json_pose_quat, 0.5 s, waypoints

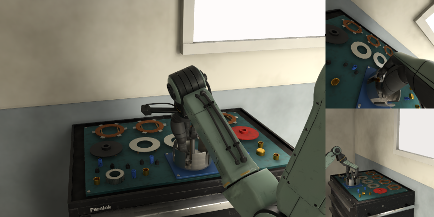R 557 26 42, -4 -7 -100, 91 -41 0, 5, tips 19 38 149, 21 72 151, 8 53 82, -13 50 73. Base. Camera -142 362 476, 87 -34 -37, -37 -93 0
{"arm": {"position": [0.557, 0.026, 0.042], "rotation": [0.021, 0.838, 0.544, -0.035], "gripper": 0.005, "thumb": [0.019, 0.038, 0.149], "index": [0.021, 0.072, 0.151], "middle": [0.008, 0.053, 0.082], "ring": [-0.013, 0.050, 0.073]}, "base": [0.000, 0.000, 0.000]}

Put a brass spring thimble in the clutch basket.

{"arm": {"position": [0.557, 0.025, 0.041], "rotation": [0.020, 0.838, 0.544, -0.034], "gripper": 0.016, "thumb": [0.020, 0.030, 0.148], "index": [0.020, 0.079, 0.150], "middle": [0.008, 0.053, 0.083], "ring": [-0.013, 0.049, 0.073]}}
